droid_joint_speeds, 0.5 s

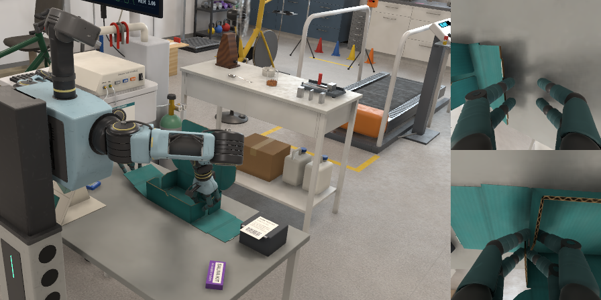R joints 93 53 -122 113 65 -56 -22, 457 -215 49, 23 1 -97, -3 100 0, 0, tips 19 2 128, 19 15 129, -19 5 130, -19 -7 131. L joints 80 54 -111 86 116 -50 -75, 478 212 31, -3 -46 -89, 4 89 -46, 34, tips 19 25 131, 19 -25 131, -19 -25 131, -19 25 131. Torso joints 688. Base. Camera -728 -1196 968, 72 56 -41, 64 -77 7

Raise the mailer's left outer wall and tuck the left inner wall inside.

[0.00, 0.00, 0.00, 0.01, -0.03, 0.00, 0.02, 1.00, 0.000, 0.000, 0.000, 0.000, 0.000, 0.000, 0.000, 0.000, 0.000, 0.000, 0.000, 0.000, 0.00, 0.02, 0.19, 0.15, 0.21, -0.02, 0.03, 0.68, 0.000, 0.000, 0.000, 0.000, -0.004, 0.000, 0.000, -0.005, 0.002, 0.000, 0.000, 0.000, 0.000, 0.000, 0.000, 0.000]
